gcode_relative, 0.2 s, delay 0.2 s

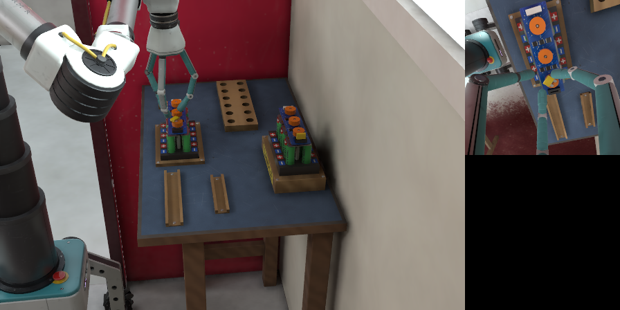R 419 -62 120, 0 0 -100, 69 -72 0, 30, tips 0 -21 200, 19 11 199, -19 11 199. Camera 410 -1320 804, 10 83 -55, 99 -12 -1

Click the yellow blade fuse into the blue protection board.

G91 G1 X-0.9 Y-0.1 Z-5.1 A0.0 B0.0 C0.0 S30.6
